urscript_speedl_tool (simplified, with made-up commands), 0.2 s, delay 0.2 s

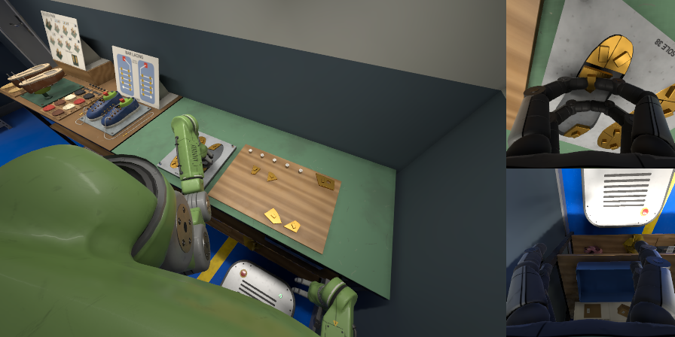R 240 846 -18, 0 100 0, -89 0 46, 126, tips 18 -74 147, 18 74 147, -18 74 147, -18 -74 147. L -246 677 507, 3 100 4, -100 3 2, 7, tips 18 12 130, 18 -11 130, -18 -5 129, -18 5 129. Base. Head 27 54. Camera 1532, 0 81 58, 100 0 0

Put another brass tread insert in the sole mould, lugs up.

right: speedl(in_tool([0.000, 0.000, 0.000, 0.00, 0.00, 0.00]), a=5)
right: rq_move(0)
right: set_thumb([0.000, 0.000, 0.000])
right: set_index([0.000, 0.000, 0.000])
right: set_middle([0.000, 0.000, 0.000])
right: set_ring([0.000, 0.000, 0.000])
left: speedl(in_tool([-0.001, 0.000, 0.030, 0.00, -0.02, 0.02]), a=5)
left: rq_move(255)
left: set_thumb([0.000, 0.000, 0.000])
left: set_index([0.000, 0.000, 0.000])
left: set_middle([0.000, 0.000, 0.000])
left: set_ring([0.000, 0.000, 0.000])
set_base([0.000, 0.000, 0.00])
set_head([0.00, 0.00])
